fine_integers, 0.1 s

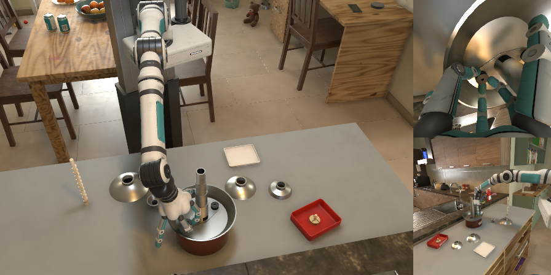R 754 -241 109, 12 29 -95, 90 37 23, 22, tips 0 -19 146, 107 -35 135, 11 15 146, -11 15 146, -106 -34 135. Base. Camera 1384 -542 1096, -64 38 -67, 51 86 0
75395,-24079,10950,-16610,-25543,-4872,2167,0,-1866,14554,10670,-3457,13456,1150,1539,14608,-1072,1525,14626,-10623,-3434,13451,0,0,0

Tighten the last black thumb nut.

75375,-24053,11019,-19395,-24119,-4603,704,0,-640,13849,10064,-3254,13961,462,548,13977,-369,542,13985,-10024,-3234,13900,10,7,2
